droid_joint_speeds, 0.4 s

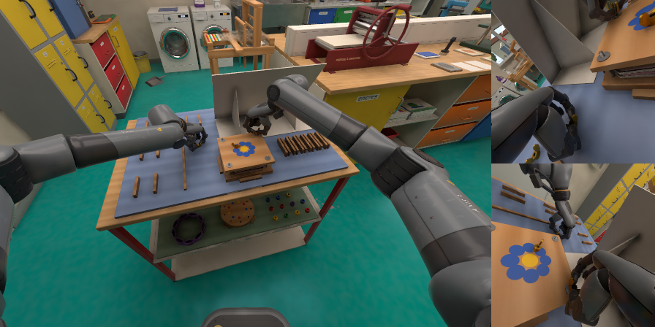R joints 66 35 -50 72 80 -63 -19, 703 -46 80, 1 0 -100, 50 86 0, 2, tips 17 32 107, 25 56 108, 6 45 64, -14 42 57. L joints 70 59 -84 88 64 -36 32, 706 191 11, 4 5 -100, -90 43 -2, 1, tips 18 -34 107, 25 -57 108, 6 -45 63, -14 -42 56. Torso joints 567. Base. Head 0 47. Camera 129 -1 522, 68 -1 -73, -1 -100 0

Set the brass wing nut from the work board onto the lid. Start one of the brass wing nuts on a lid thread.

[-0.11, 0.10, -0.11, 0.34, -0.61, 0.12, 1.09, 1.00, -0.002, 0.004, -0.002, 0.000, -0.004, -0.001, 0.000, 0.000, 0.000, 0.000, 0.000, 0.000, 0.00, 0.00, 0.00, 0.00, 0.00, 0.00, 0.00, 1.00, 0.000, 0.000, 0.000, 0.000, 0.000, 0.000, 0.000, 0.000, 0.000, 0.000, 0.000, 0.000, 0.000, 0.000, 0.000, 0.000, 0.00, 0.00]
